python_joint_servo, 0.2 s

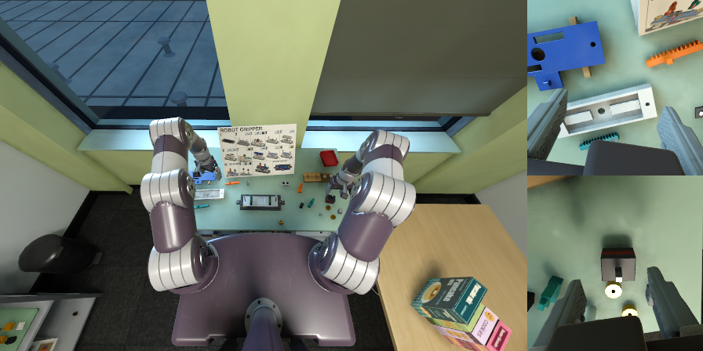R joints 26 47 37 75 1 20 -25, 426 -365 94, 0 0 -100, -4 -100 0, 65. L joints 11 60 12 78 0 30 -35, 516 280 123, 0 0 -100, -39 -92 0, 94. Torso joints 829. Base. Head 0 58. Camera 13 0 911, 53 0 -85, 0 -100 0
right.servo_j([0.453, 0.828, 0.650, 1.310, 0.016, 0.352, -0.429])
right.gripper.move(0.065)
left.servo_j([0.199, 1.055, 0.205, 1.366, 0.008, 0.516, -0.607])
left.gripper.move(0.094)
torso.move(0.829)
base.move(0.000, 0.000, 0.000)
head.move(0.001, 1.007)

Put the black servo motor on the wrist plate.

right.servo_j([0.463, 0.877, 0.656, 1.281, 0.017, 0.326, -0.325])
left.servo_j([0.199, 1.056, 0.205, 1.365, 0.007, 0.517, -0.606])
